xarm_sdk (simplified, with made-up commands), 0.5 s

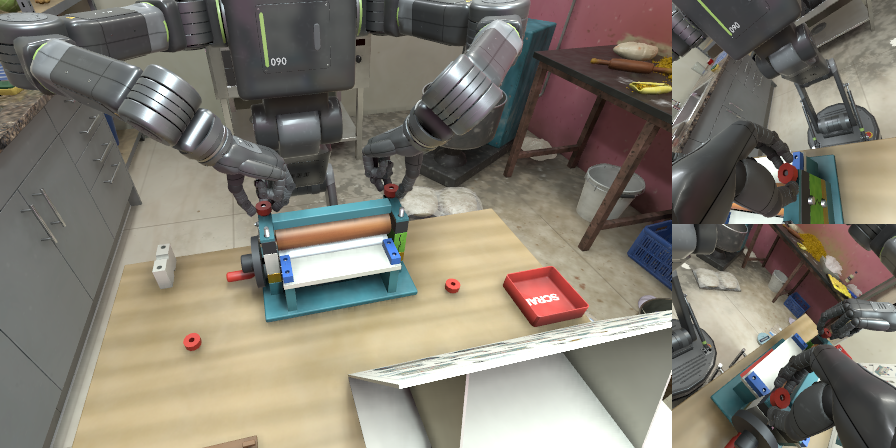R 460 -124 1058, 0 -1 -100, -28 96 0, 23, tips 17 28 124, 24 66 125, 6 67 125, -10 40 59, -21 39 54. L 465 98 1059, 0 -1 -100, 90 43 0, 22, tips 15 -30 124, 24 -67 125, 6 -67 125, -10 -40 60, -22 -40 54. Base. Camera 966 -115 1429, -75 17 -64, 23 97 -1
right.set_servo_cartesian([459.7, -124.3, 1058.2, -179.8, -0.3, -163.5])
right.set_gripper_position(207)
right.move_thumb(16.6, 27.7, 124.3)
right.move_index(24.0, 65.5, 125.0)
right.move_middle(6.4, 66.6, 125.1)
right.move_ring(-9.6, 40.5, 59.4)
right.move_little(-21.5, 39.5, 53.9)
left.set_servo_cartesian([464.9, 98.5, 1058.9, -179.9, 0.4, 115.5])
left.set_gripper_position(198)
left.move_thumb(15.0, -29.9, 123.5)
left.move_index(23.8, -67.1, 124.9)
left.move_middle(6.1, -67.4, 125.0)
left.move_ring(-9.9, -39.8, 60.1)
left.move_little(-21.7, -40.0, 54.4)
base.move(0.0, 0.0, 0.0)

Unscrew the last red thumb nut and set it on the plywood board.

right.set_servo_cartesian([459.1, -124.4, 1059.1, -180.3, 0.1, -182.5])
right.set_gripper_position(34)
right.move_thumb(16.1, 42.4, 120.2)
right.move_index(22.9, 58.9, 123.1)
right.move_middle(6.4, 59.6, 122.5)
right.move_ring(-9.5, 40.2, 63.0)
right.move_little(-20.6, 39.3, 55.9)
left.set_servo_cartesian([465.5, 97.4, 1059.1, -179.9, -0.1, 96.9])
left.set_gripper_position(160)
left.move_thumb(15.5, -34.9, 122.9)
left.move_index(22.9, -63.8, 124.6)
left.move_middle(6.1, -64.7, 124.0)
left.move_ring(-9.8, -40.3, 64.9)
left.move_little(-20.7, -39.0, 59.4)
base.move(0.0, -0.2, 0.0)
